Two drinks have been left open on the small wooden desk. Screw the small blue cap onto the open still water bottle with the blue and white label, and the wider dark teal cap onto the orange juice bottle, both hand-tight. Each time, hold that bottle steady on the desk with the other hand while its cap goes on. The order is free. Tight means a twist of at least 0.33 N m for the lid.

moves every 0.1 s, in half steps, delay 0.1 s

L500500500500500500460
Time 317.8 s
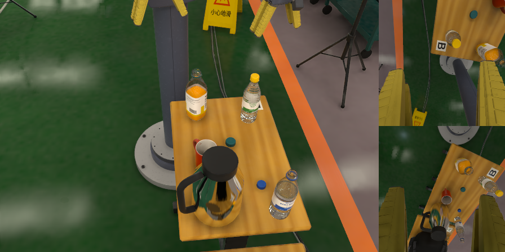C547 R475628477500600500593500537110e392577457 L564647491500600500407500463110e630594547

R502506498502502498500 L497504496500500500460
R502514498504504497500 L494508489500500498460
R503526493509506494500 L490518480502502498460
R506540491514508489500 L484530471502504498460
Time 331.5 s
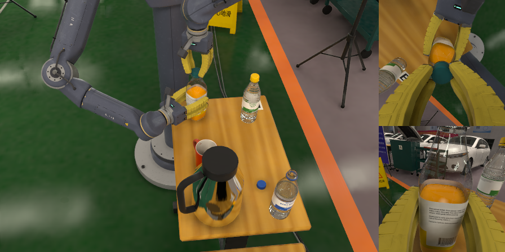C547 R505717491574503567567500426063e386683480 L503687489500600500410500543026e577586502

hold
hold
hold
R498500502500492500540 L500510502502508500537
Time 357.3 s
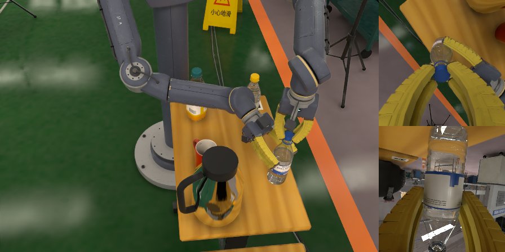C547 R570713413555535424581500558058e454677473 L569687414500600500406500533019e577612499

hold
L500514500500500500494
L500508500
hold
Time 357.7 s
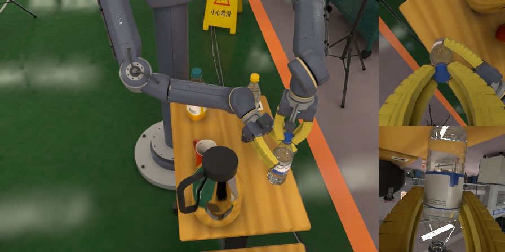C547 R570714413555535424581500558058e454678473 L569688414500600499406500533019e577613499

hold
hold
hold
L500506500500510500500
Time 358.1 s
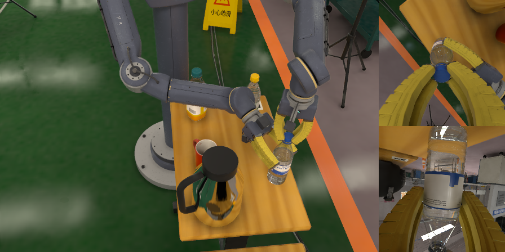C547 R570714413555535424581500558058e454678473 L569688414500600500406500533018e577613499

L500506500500524500500
L500506502502542500500
L500506502502562500500
L500506500500580500500
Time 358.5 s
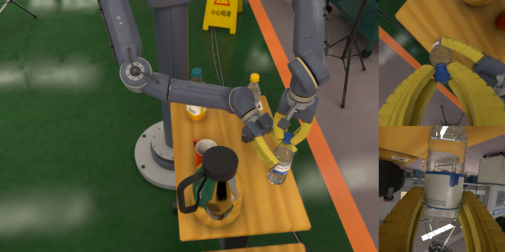C547 R570713413555535424581500558058e454678473 L569688415500600500419500559018e577612499

L500506500500592500500
L500506500500596500500
L500506500500598500490
L500508500500598500500
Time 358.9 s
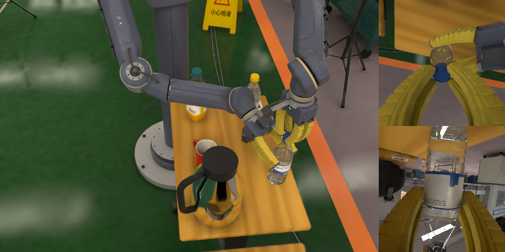C547 R570714413555535424581500558058e454678473 L569688414500600500484500599018e577612499

L500508500500598500500
L500508502500598500500
L500508502500598500500
L500508500500598500500
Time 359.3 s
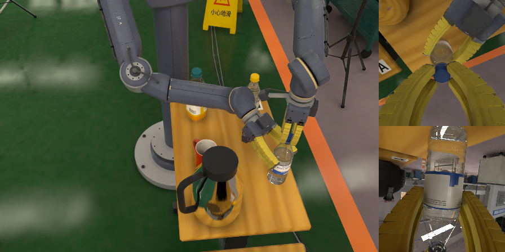C547 R570714413555535424581500558058e454678473 L569688414500600500545500590018e577612499

L500508500500598500500
L500508500500600500500
L500508502500598500500
L500508500500598500500
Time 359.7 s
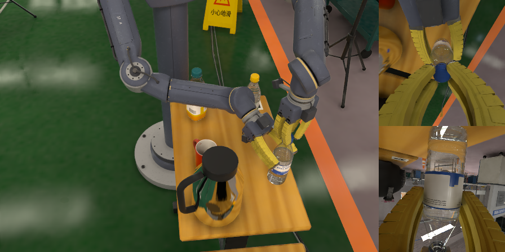C547 R570714413555535424581500558058e454678473 L569688414500600500595500530017e577612499

L500508500500598500500
L500508500500598500500
L500508502500600498500
L500508502500598500500
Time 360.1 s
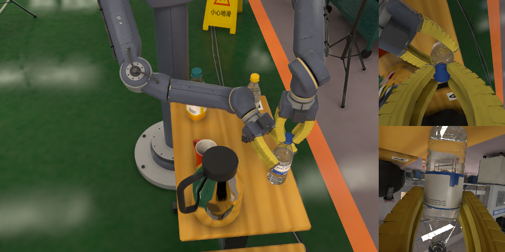C547 R570714413555535424581500558058e454678473 L569688414500600499591500459017e577611499

L500510500502598500500
L500510500502598500500
L498510502500598500500
L500510502500598500500
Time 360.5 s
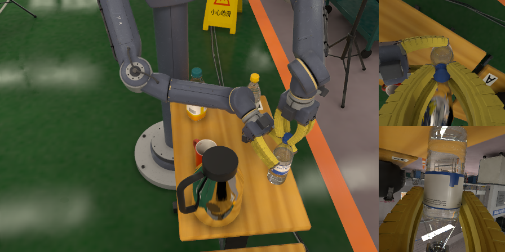C547 R570714413555535424581500558058e454678473 L569688414500600499543500410017e576611499

L500510502500598500500
L500510500502594500500
L500510502502588500500
L500510500500574500500
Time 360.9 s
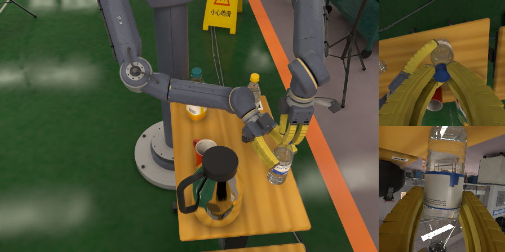C547 R570714413555535424581500558058e454678473 L569688414500600500485500401017e576611498

L500508502500558500500
L500508502500538500500
L498508500502524500500
hold
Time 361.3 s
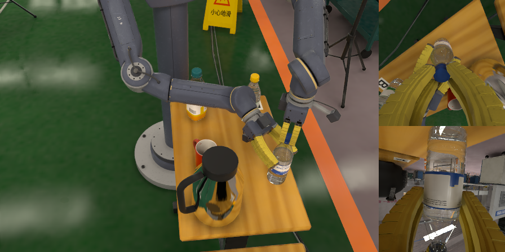C547 R569714413552536422583499555058e455678474 L569688414500600500459500409017e576611498

hold
hold
L500510502
L500510502500510500538
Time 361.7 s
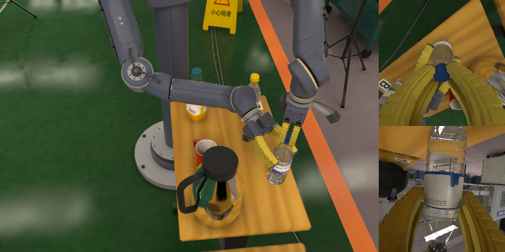C547 R569714413552535422583499556058e455678474 L569688414500600500459500409017e575611498

hold
hold
hold
hold
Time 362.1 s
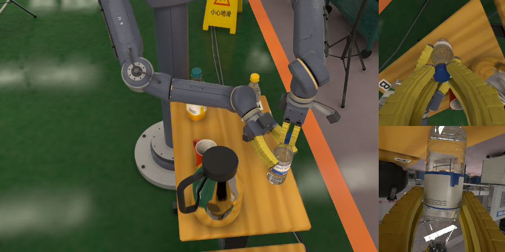C547 R570713413554535423582500558058e454678473 L569690414500600500457500410039e576612498

hold
hold
hold
hold
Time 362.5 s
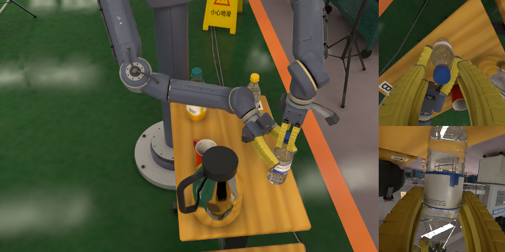C547 R570714413555535424581500559058e453678473 L569690415500600500455500411054e576612498

hold
L500490500
L500480500
R498498500 L500468500
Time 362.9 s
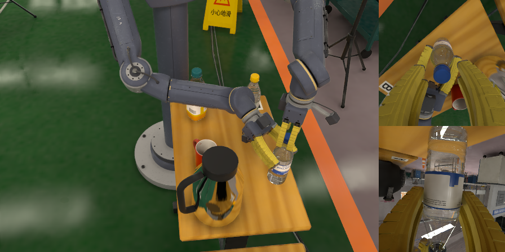C547 R570714413555535424581500558058e454678473 L569687415500600500455500411054e576611499

L498458500
R500494498 L498448498
R499492496 L500444500
R500488490 L500446500
